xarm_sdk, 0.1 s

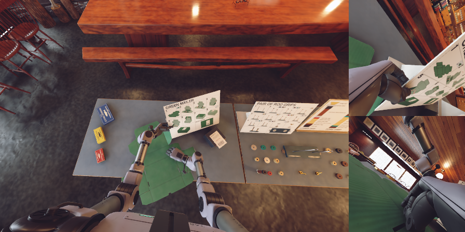R 276 68 809, 22 65 -73, 23 70 68, 0, tips 21 44 80, 21 51 126, 5 43 74, -11 40 66, -27 38 59. L 460 60 925, 23 -97 -11, -72 -24 65, 0, tips 14 -47 122, 21 -58 124, 5 -60 124, -12 -60 122, -31 -60 109. Base. Head 8 68. Camera 216 8 1766, 37 5 -93, 14 -99 0
right.set_servo_cartesian([275.9, 67.6, 809.2, 137.1, 0.1, 161.6])
right.set_gripper_position(0)
right.move_thumb(20.9, 44.1, 80.5)
right.move_index(20.7, 50.6, 125.6)
right.move_middle(5.0, 43.4, 74.2)
right.move_ring(-11.3, 39.9, 66.0)
right.move_little(-27.1, 37.9, 59.3)
left.set_servo_cartesian([459.8, 60.4, 925.4, 99.5, -48.5, 6.0])
left.set_gripper_position(0)
left.move_thumb(13.7, -46.5, 121.8)
left.move_index(21.5, -58.2, 124.3)
left.move_middle(5.0, -59.9, 124.4)
left.move_ring(-11.9, -60.3, 122.0)
left.move_little(-30.8, -60.1, 109.2)
base.move(0.0, 0.0, 0.0)
head.move(8.0, 68.4)

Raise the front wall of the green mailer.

right.set_servo_cartesian([271.4, 66.6, 801.4, 138.0, 0.3, 161.6])
right.move_thumb(21.3, 44.1, 80.2)
right.move_index(19.7, 41.4, 121.5)
right.move_middle(5.0, 43.2, 75.0)
right.move_ring(-11.2, 39.6, 66.1)
right.move_little(-26.8, 38.0, 59.2)
left.set_servo_cartesian([458.9, 61.8, 921.8, 100.5, -47.4, 5.6])
left.move_thumb(21.1, -78.0, 102.2)
left.move_index(19.6, -40.4, 116.5)
left.move_middle(5.0, -53.1, 122.0)
left.move_ring(-11.0, -53.4, 119.2)
left.move_little(-30.7, -57.4, 108.8)
base.move(0.0, -0.1, 0.0)
head.move(7.9, 68.4)
